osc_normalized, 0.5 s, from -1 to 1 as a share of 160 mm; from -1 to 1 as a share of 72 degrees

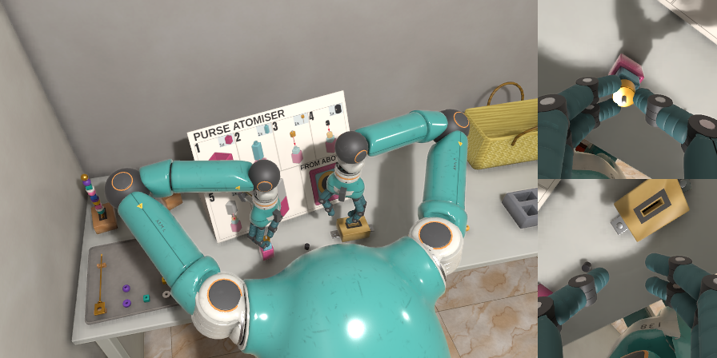R 313 -119 130, 0 0 -100, -57 -82 0, 31, tips 0 -25 145, 12 23 147, -12 24 147. L 333 76 81, 0 0 -100, 55 -83 0, 9, tips 0 13 145, 12 -13 146, -12 -13 146. Base. Camera -322 236 1034, 66 -17 -73, -28 -96 -3

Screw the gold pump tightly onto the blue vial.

[0.000, 0.000, 0.000, 0.000, 0.000, 0.000, 0.50, 0.000, 0.000, 0.000, 0.000, 0.000, 0.000, 0.000, 0.000, 0.000, -0.013, -0.002, -0.004, -0.006, 0.002, -0.675, 1.00, 0.000, 0.000, 0.000, 0.000, 0.000, 0.000, 0.000, 0.000, 0.000, 0.000, 0.000, 0.000]
